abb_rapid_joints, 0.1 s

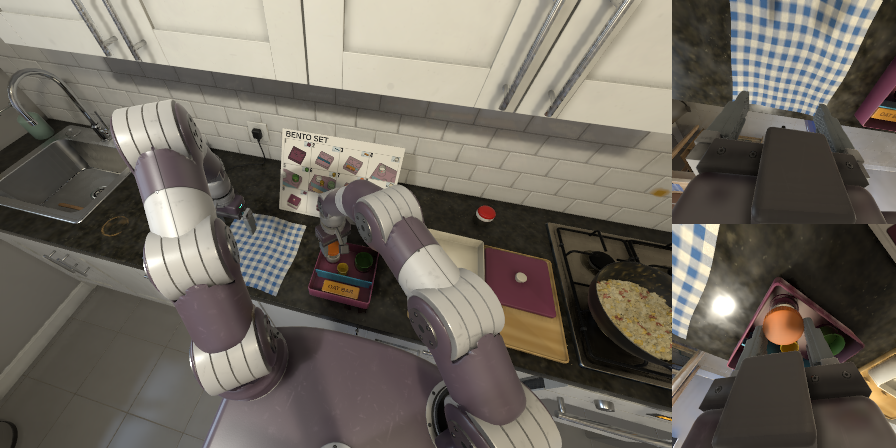R joints -41 57 16 66 -1 41 -4, 445 140 79, 1 0 -100, 71 -71 1, 54. L joints 35 35 12 100 0 33 -35, 394 426 167, 0 0 -100, 0 -100 0, 94. Torso joints 871. Base. Camera 14 21 828, 57 14 -81, 25 -97 0
T_ROB_R: MoveAbsJ [-40.6,57.4,15.6,65.5,-0.7,40.6,-3.7], vmax, fine, tool0;
T_ROB_R: g_MoveTo 53.7;
T_ROB_L: MoveAbsJ [35.3,34.8,11.7,100.1,0.0,33.4,-35.3], vmax, fine, tool0;
T_ROB_L: g_MoveTo 94.0;
Set_torso [871.4];
Set_base [0.0,0.0,0.0];

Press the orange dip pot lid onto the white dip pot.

T_ROB_R: MoveAbsJ [-40.4,55.2,17.8,68.5,-0.3,34.8,-4.2], vmax, fine, tool0;
T_ROB_R: g_MoveTo 43.8;
